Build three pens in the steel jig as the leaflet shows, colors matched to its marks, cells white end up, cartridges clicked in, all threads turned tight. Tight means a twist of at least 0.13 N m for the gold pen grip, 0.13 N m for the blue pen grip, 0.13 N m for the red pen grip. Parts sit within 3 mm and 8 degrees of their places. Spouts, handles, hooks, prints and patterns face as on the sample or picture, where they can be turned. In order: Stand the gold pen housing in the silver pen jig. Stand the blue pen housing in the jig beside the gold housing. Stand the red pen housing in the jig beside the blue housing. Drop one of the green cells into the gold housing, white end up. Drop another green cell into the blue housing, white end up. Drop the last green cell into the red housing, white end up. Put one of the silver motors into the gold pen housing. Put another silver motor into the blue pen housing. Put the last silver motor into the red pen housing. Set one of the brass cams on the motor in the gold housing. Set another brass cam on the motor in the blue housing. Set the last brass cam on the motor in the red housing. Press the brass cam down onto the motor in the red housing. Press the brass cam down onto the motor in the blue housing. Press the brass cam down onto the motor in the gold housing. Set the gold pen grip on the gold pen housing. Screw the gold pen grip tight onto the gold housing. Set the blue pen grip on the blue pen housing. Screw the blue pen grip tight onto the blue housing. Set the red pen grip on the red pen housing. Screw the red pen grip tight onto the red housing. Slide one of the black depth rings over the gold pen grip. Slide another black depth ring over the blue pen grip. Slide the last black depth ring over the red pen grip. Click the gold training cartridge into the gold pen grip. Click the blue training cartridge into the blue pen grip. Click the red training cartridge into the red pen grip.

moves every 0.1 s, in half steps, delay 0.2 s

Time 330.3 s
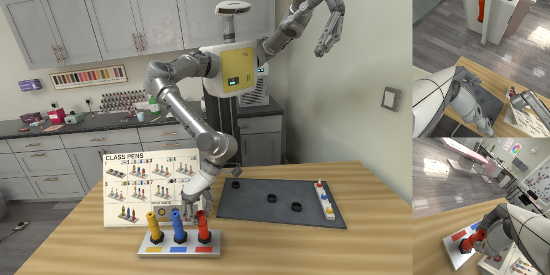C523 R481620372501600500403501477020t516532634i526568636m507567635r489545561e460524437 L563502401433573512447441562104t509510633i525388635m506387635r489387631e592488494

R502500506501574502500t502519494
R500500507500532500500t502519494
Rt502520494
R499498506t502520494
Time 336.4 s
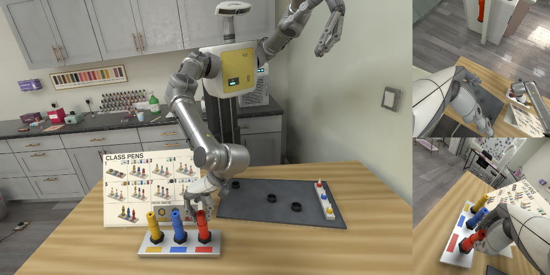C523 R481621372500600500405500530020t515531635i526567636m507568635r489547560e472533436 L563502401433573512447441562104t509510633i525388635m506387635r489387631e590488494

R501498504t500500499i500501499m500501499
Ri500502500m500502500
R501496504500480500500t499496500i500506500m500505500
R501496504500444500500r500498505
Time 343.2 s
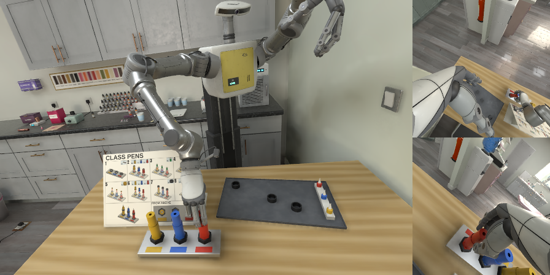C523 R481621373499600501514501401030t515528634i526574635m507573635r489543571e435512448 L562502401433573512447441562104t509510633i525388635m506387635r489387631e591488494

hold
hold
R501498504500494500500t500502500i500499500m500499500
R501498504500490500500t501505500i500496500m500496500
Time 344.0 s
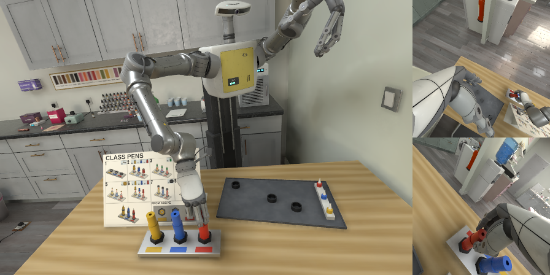C523 R481620372500600500523500403023t515531635i526571635m507570635r489543571e434513449 L563502401433573512447441562104t509510633i525388635m506387635r489387631e591488494

Rt501514496i499496499m499496498r500500498
R502498506500502500500t502523493i499493498m499493497r500500497
R502498506500508500500t502522493i499490497m499491496r500500497
R502498506501520502500t502521493i498489497m500490496r500500497
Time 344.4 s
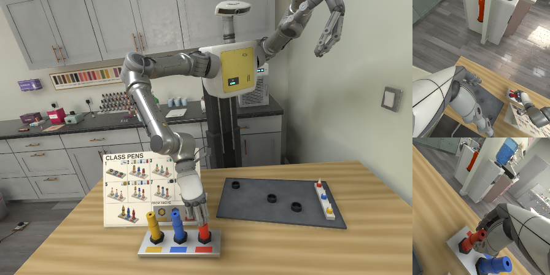C523 R481620372500600500523500403021t516533634i525570636m507569635r489543570e434513449 L563502401433573512447441562104t509510633i525388635m506387635r489387631e591488494

R502498506501548502500t502520493r500500497
R502498503500576500500t502521493m500490496r500500497e531516481
R503496500498594501500t501521493r500501497
R501498502500604503500t501521493r500501497
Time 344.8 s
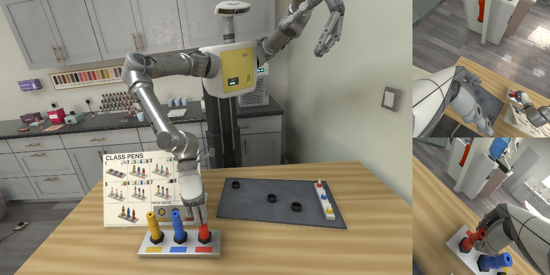C523 R481620373501600501498501400020t516534634i525570635m507569635r489543566e437513447 L563502401433573512447441562104t509510633i525388635m506387635r489387631e591488494

R501498502500610503500t501521493r500501497
R501498504501612502500t501521493r500501497
R501498504501612502500t501521493
R501498504501612502500t501520493i499489496r500501499
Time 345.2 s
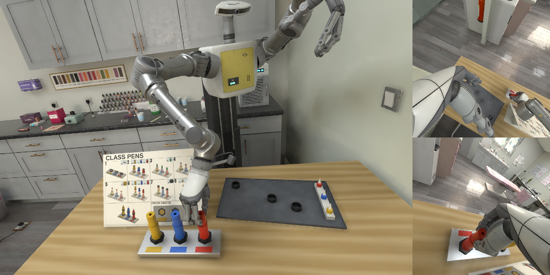C523 R481620372501600500430500428020t516534634i525570636m507569635r489545562e450519440 L563502401433573512447441562104t509510633i525388635m506387635r489387631e591488494

R501498504501610502500t501520493r500502499
R499500506501610502500t501521493
R500498507501584502500t501521493
R500498507501540502500t501521493
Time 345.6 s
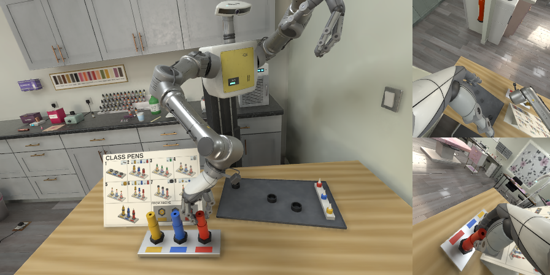C523 R481620372501600500400501500020t516534634i526570635m507569635r489547560e467530436 L563502401433573512447441562104t509510633i525388635m506387635r489387631e591488494

R499498506t501521493
Rt501521493
R499498506498500501500t501521493
Rt500521493
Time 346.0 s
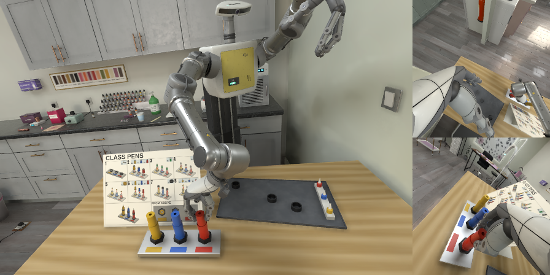C523 R481621372500600500404500528020t516534634i526570635m507569635r489547560e472533436 L563502401433573512447441562104t509510633i525388635m506387635r489387631e591488494

Rt500520494
R500498503500502500500t500510498i499495499m500496499
R500498503500504500500t500500499i500501500m500500501
R501498504500504500500t500500499m500501500
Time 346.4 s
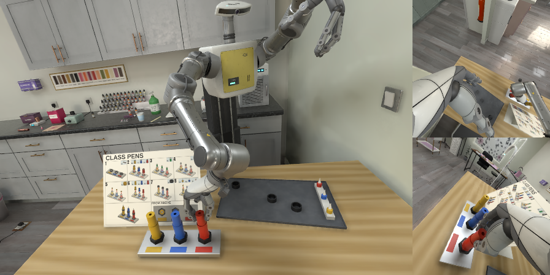C523 R481621372500600500404500528020t516533634i526569635m507569635r489547560e472533436 L563502401433573512447441562104t509510633i525388635m506387635r489387631e591488494

Rt500500499i500501500
R501498504t500501500i500501500m500501499
Rt500499500i500502500m500502500
R501496504500476500500t500498500i500503500m500503500e494488499
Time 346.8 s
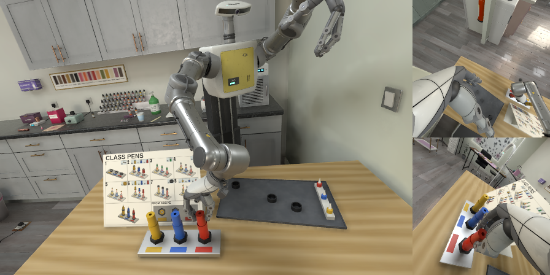C523 R481621372500600500405500530024t515531634i526571635m507570635r489547560e472534436 L563502401433573512447441562104t509510633i525388635m506387635r489387631e591488494

R501496504500436500500i500501500
R498494504500410500500m500501500
R499494506500402500500i500499500
R501496504499402498500i500499500
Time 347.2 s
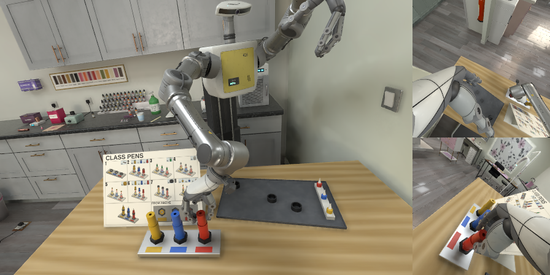C523 R481621372500600500401500483028t515529634i526573635m507573635r489547560e464526437 L563502401433573512447441561104t509510633i525388635m506387635r489387631e591488494

R502496503499400498500t500501500
R502496503500402500500
R501496504500402500500
R500496503499402498500e441476528
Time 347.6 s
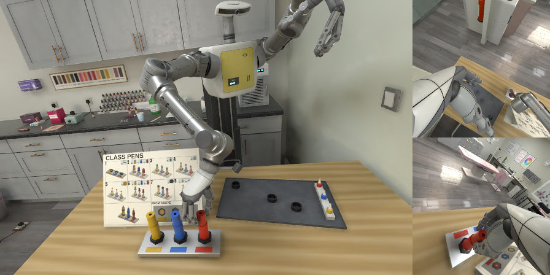C523 R481621372499600501437500422027t515529634i526572635m507573635r489547560e450517441 L563502401433573512447441562104t509510633i525388635m506387635r489387631e591488494

R498498504499400498500t500499500r500499502 Le494498499
R500496503499412498500i500501500r500498505
R500496503500434497500r500499505
R500498503500448497500t500499500m500501500r500499506
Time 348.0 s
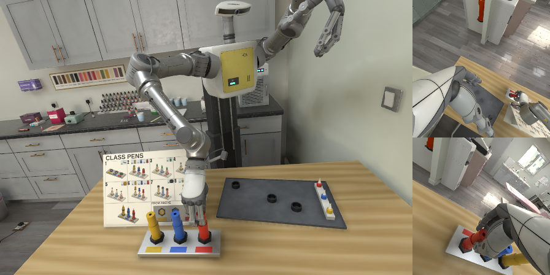C523 R481620373499600500499500400028t515529634i526573635m507573635r489545563e438512446 L562502402433573512447441562104t509510633i525388635m506387635r489387631e592488494

R500498503500452497500r500499505e488508507
R499494498499464498500r500498504
R500494497496484498500
R501496502r500499501
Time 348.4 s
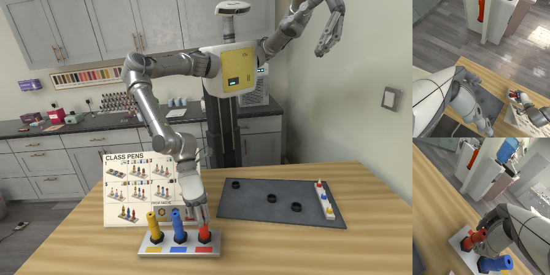C523 R481621373499600501527501404029t515528634i526573635m507574635r489544569e434512448 L563503401433573512447441561104t509510633i525388635m506387635r489387631e591488494

Rr500500501
Rt500499500r500500502
R502498506500496500500t500502500i500497500m500497500
R502498506500490500500t501504500i500496500m500496500
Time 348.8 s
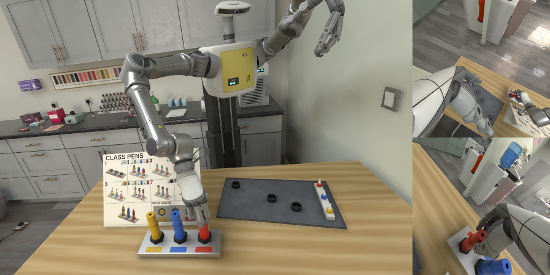C523 R481620372500600500529500404029t515528634i526573635m507573635r489543571e434513449 L563502401433573512447441562104t509510633i525388635m506387635r489387631e591488494

R499498506500492500500i500496500m500496500
Ri500496500m500496500
Rt500498500i499500500m500496500
Rt500501500i499499500m501500500
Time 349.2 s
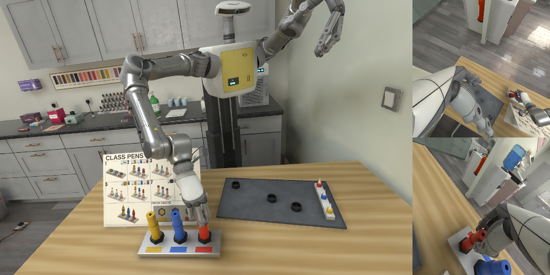C523 R481621372500600500533500406023t515530634i526569635m507570635r489543572e432514450 L562502401433573512447441562104t509510633i525388635m506387635r489387631e591488494

Rt501516496i499493498m500495498r500500498
Rt503530490i498486496m499489495r500500497
R503498508500504500500t503526491i498487496r500500497e514496492
R502496506500512500500t502526491i498485495m499487494r500500497e523486487
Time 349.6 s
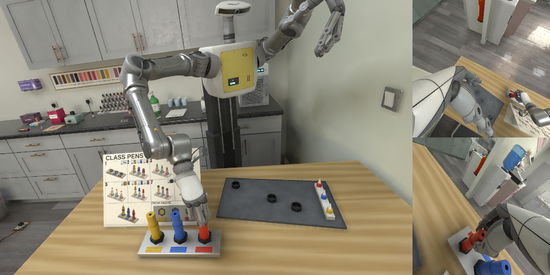C523 R481621372500600500533500406020t516533634i526569635m507569635r489543570e432514450 L563502401433573512447441562104t509510633i525388635m506387635r489387631e591488494

R505496506500524500500t502526491r500500497
R505498506501540502500t502527490r500500497e522496489
R504496505501550502500t503529489i497484495m500486495r500500497e513516490
R500496503498552501500t503532487i496482494m500485494r500501497
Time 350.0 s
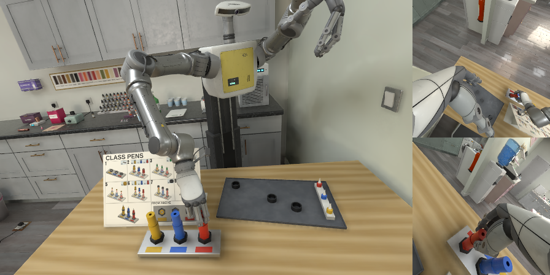C523 R481621373501600501512501401019t516533634i527568635m506568635r489543566e436511447 L563502401433573512447441562104t509510633i525388635m506387635r489387631e591488494

R500498503498562501500t504535485i496481493m500483493r500501497
R502498503501584502500t504535484r500501497
R504498505501584502500t504535484r500501498
R504498505500548503500t504535485m499483492r500501498
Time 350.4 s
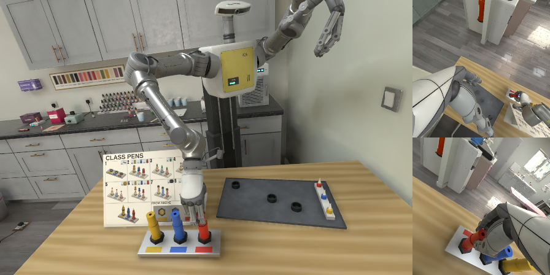C523 R481621372501600500470501405019t516533634i525568636m507568635r489545562e441514445 L562502402433573512447441562104t509510633i525388635m506387635r489387631e592488494

Rt504535485i497480492r500501499
Rt504535485r500501499
Rt504535485
R500498503500502500500t504535485
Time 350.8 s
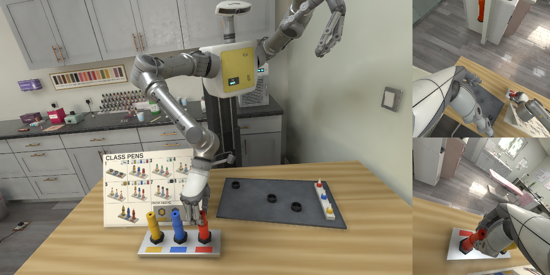C523 R481621372500600500451500413019t516533634i526568635m507568635r489546560e444515443 L563502401433573512447441562104t509510633i525388635m506387635r489387631e592488494

Rt504535485
R502498503500514500500t504535485
R502498503500540500500t504535485
R502498503500562500500t504535485
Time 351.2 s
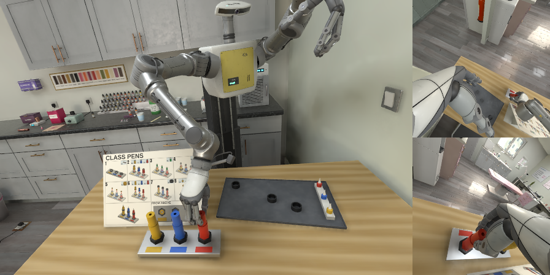C523 R481621372500600500447500415019t516533634i526568635m507568635r489546560e445515443 L563502401433573512447441562104t509510633i525388635m506387635r489387631e592488494

R500498503501570502500t504535485
R501498504501558502500t504535485i497481493
R501498504500532500500t504535485
Rt504535485
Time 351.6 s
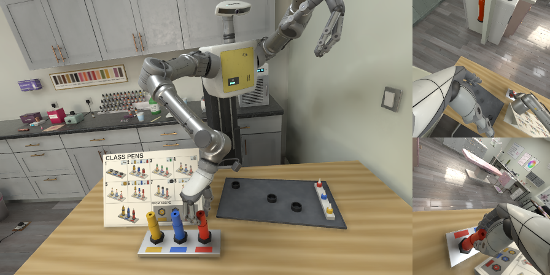C523 R481621372500600500416500446019t516533634i526568635m507568635r489546560e454519439 L563502401433573512447441562104t509510633i525388635m506387635r489387631e592488494

Rt504535485
Rt504535485
R501498502500514500500t504535485
R501498502500542500500t504535485
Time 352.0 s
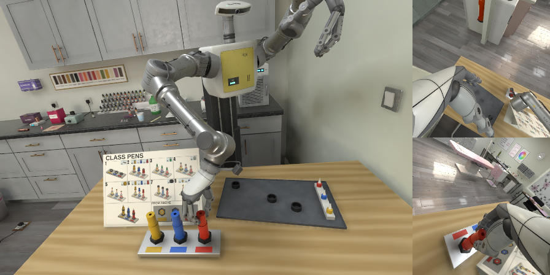C523 R481621373501600500414500449019t516533634i526568635m508568635r489546560e454520439 L562502402433573512447441562104t509510633i525388635m506387635r489387631e592488494

R501498502500562500500t504535485
R501498502501572502500t504535485
R501498504501560502500t504535485
R501498504498534501500t504535485
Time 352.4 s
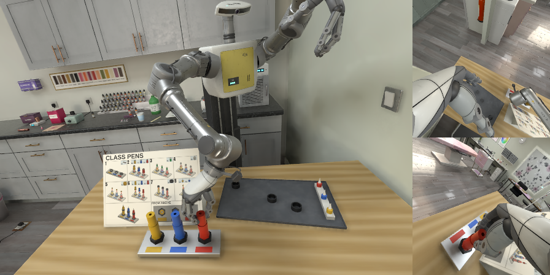C523 R481621372500600500401500485019t516533634i527567635m508568635r489546560e463525437 L563502401433573512447441562104t509510633i525388635m506387635r489387631e592488494

Rt504535485
R499496506500504500500t504535484i495483493
Rt505535484
Rt505535484m498482491
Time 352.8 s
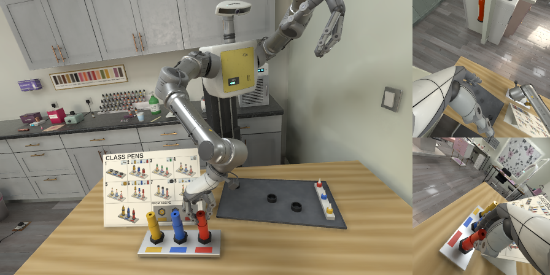C523 R481621372500600500400500498018t516533634i528566635m508568635r489546560e465527436 L563502401433573512447441562104t509510633i525388635m506387635r489387631e592488494

Rt502521493i497491497m499490496
Rt500502500i500499500m500499500
Rt500499500i500501500m501500500
Rm500501500
Rt500500499i500501500
Ri500501500m500501500
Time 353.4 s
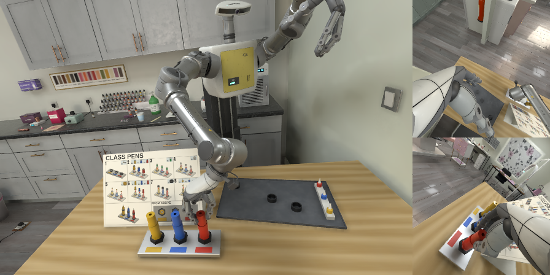C523 R481621372500600500400500499022t515530634i528568635m508570636r489546560e465527436 L563502401433573512447441562104t509510633i525388635m506387635r489387631e592488494

Rt500497500i500505500m500504500
Rt499494500i499510500m500507500r500498505
Rt499491500i498512500m499510500r500497507
Rt498490500i498511500m499510500r500497507
Rt498491500i498509500m499510500r500499506
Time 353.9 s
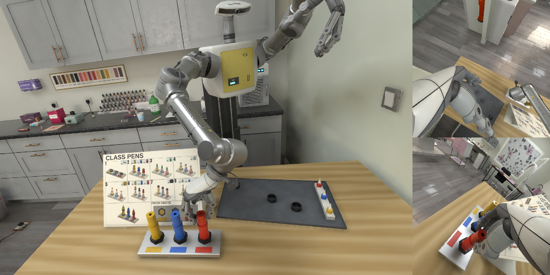C523 R481621372500600500400500499034t514526634i528575635m508575636r489545563e465527436 L563502401433573512447441562104t509510633i525388635m506387635r489387631e592488494

hold
Rr500501503
hold
hold
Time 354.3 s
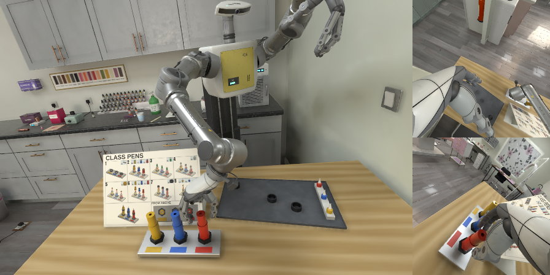C523 R481621372500600500400500499055t513515634i525586635m507587636r489543570e465527436 L563502401433573512447441562104t509510633i525388635m506387635r489387631e592488494

hold
R501490504
R500474503
R504456509
R517440522500496500500
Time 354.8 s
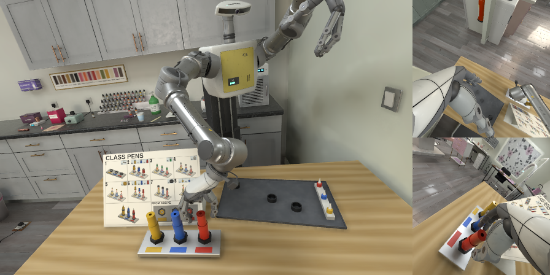C523 R481619372500600500400500499056t513515634i525586635m507587636r489544571e465526436 L563502401433573512447441562104t509510633i525388635m506387635r489387631e592488494

R533444540500490500500
R552472561500484500500
R564504574500480500500
R568522579501478502500
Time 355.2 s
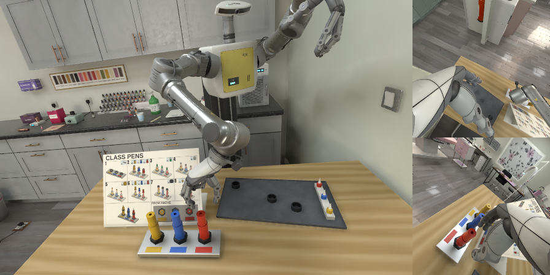C523 R488610380500600500400500493056t513515634i525586635m507587636r489544571e461518437 L563502402433573512447441562104t509510633i525388635m506387635r489387631e592488494

R566530580503476500500
R560532582502476499500
R552532588500476500500
R546532593500476500500
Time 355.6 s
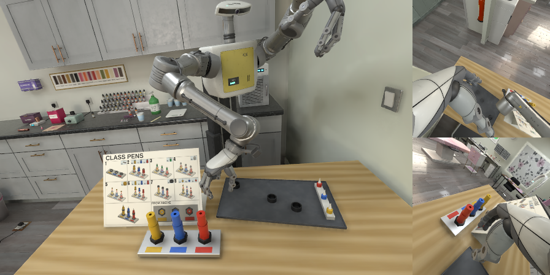C523 R501615396500600500403500476056t513515634i525586635m507587636r489544571e463518437 L563502401433573512447441562104t509510633i525388635m506387635r489387631e592488494

R540534595502476499500
R533534593503478500500
R528534597503478500500e529520495
R524534597500476500500
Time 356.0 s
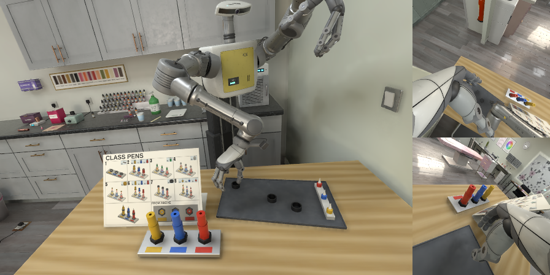C523 R510623415500600500409500459056t513515634i525586635m507587636r489544571e466522436 L563502402433573512447441562104t509510633i525388635m506387635r489387631e591488494

R521534594500476500500
R518538587500480500500
R514540568503484500500
R509536541503490500500
